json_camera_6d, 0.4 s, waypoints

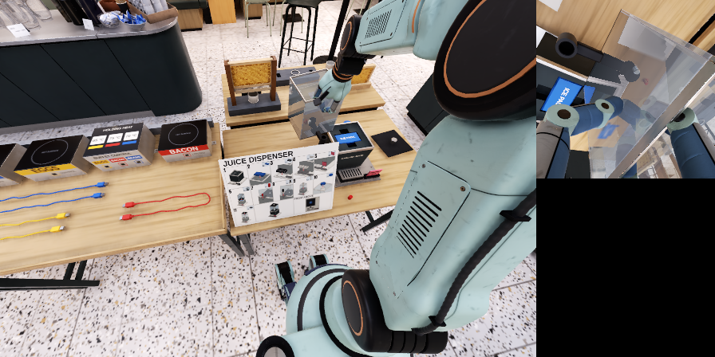R 197 -259 637, -4 20 98, -29 -94 18, 0, tips 0 -11 146, 6 3 145, -5 3 145. Base. Camera 739, 0 -51 -86
{"arm": {"position": [0.197, -0.259, 0.637], "rotation": [-0.957, 0.275, -0.093, -0.288, -0.941, 0.177], "gripper": 0.000, "thumb": [0.000, -0.011, 0.146], "index": [0.006, 0.003, 0.145], "middle": [-0.005, 0.003, 0.145]}, "base": [0.000, 0.000, 0.000]}

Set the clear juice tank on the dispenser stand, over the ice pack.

{"arm": {"position": [0.343, -0.228, 0.612], "rotation": [-0.980, 0.178, -0.086, -0.189, -0.970, 0.155], "gripper": 0.018, "thumb": [0.000, 0.009, 0.133], "index": [-0.018, -0.010, 0.126], "middle": [0.019, -0.010, 0.125]}, "base": [0.000, 0.000, 0.000]}
